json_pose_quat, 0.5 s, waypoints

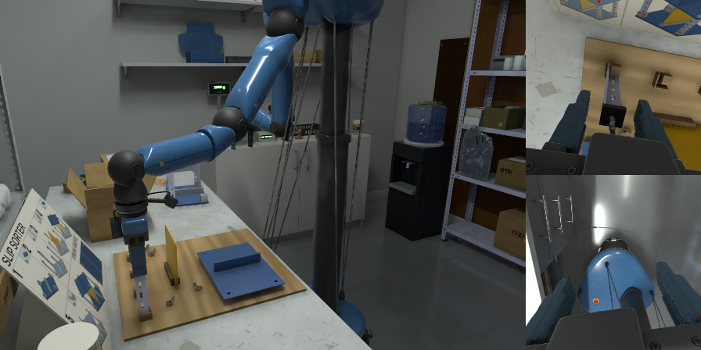R 260 -442 188, 0 0 -100, -78 -62 0, 94. L 423 665 149, 0 0 -100, 42 -91 0, 52. Base. Camera 134 1400 573, 1 -96 -28, -100 -1 0
{"right": {"position": [0.260, -0.442, 0.188], "rotation": [0.001, 0.901, -0.435, 0.000], "gripper": 0.094}, "left": {"position": [0.423, 0.665, 0.149], "rotation": [0.001, 0.976, 0.217, -0.002], "gripper": 0.052}, "base": [0.000, 0.000, 0.000]}

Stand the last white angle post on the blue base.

{"left": {"position": [0.423, 0.666, 0.126], "rotation": [-0.001, 0.976, 0.216, 0.000], "gripper": 0.012}}
